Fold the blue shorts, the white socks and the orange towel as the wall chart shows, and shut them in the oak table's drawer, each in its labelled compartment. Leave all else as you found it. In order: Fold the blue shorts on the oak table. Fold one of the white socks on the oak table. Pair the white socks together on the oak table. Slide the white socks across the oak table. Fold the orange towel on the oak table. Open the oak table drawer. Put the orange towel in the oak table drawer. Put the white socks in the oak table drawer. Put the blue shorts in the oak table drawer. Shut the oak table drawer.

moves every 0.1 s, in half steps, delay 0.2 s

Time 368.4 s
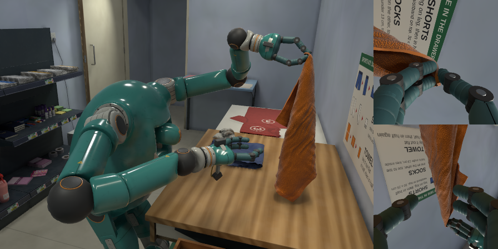C519 R551592463588500547453500588046t500468646i512531647m488531646e443591386 L596527502588518456527405516000t500509647i512493648m488493647e556561588

hold
hold
hold
hold
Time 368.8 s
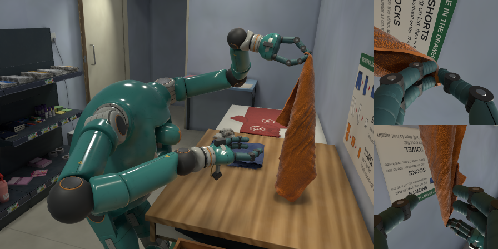C519 R551592463588500547453500588046t500468646i512531647m488531646e443591386 L596527502588517456527405516000t500509647i512493648m488493647e556561588

hold
hold
hold
hold
hold
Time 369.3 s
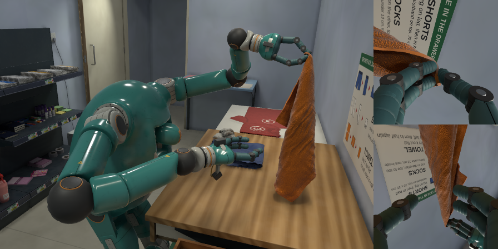C519 R551592463588500547453500588046t500468646i512531647m488531646e443591386 L596527502588518456527405516000t500509647i512493648m488493647e556561588

hold
hold
hold
R510500526502508496500t500503500i500497500m500498500
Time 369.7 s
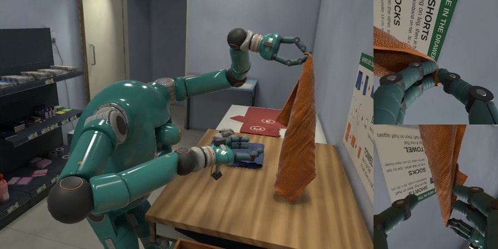C519 R551592463588500547453500588046t500468646i512531647m488531646e443591386 L596527502588518456527405516000t500509647i512493648m488493647e556561588

R519500555502514495500t500505500i500495500m500495500
R519500559501514494500
R514498546500512496500t500504499m500498500e560586532
R511498540502510496500t500510497i500493498m500493498e544638557
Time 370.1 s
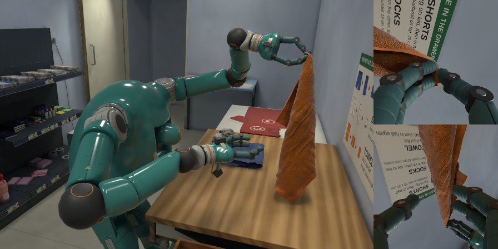C519 R553592468590498543457500590041t500470646i512528647m488529646e450597388 L596527502588518456527405516000t500509647i512493648m488493647e556561588

R511500538502510495500t500501500i500499500m500499500e540672591
R513500543501512494500t500498501e545654608
R517500549501514494500e555606602
R517496558501516494500e561570598
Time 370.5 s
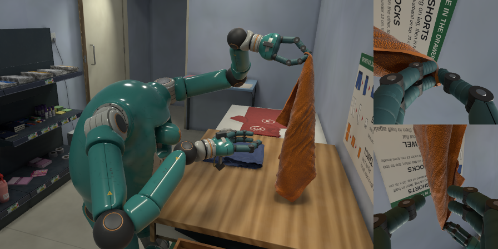C519 R555592476593495536464500593029t500478644i512523646m488524646e462623400 L596527502588517456527405516000t500509647i512493648m488493647e556561588

R519500564502518495500i500501500e561558602
R522498567503518493500
R524500568501518492500
R523498556501516494500
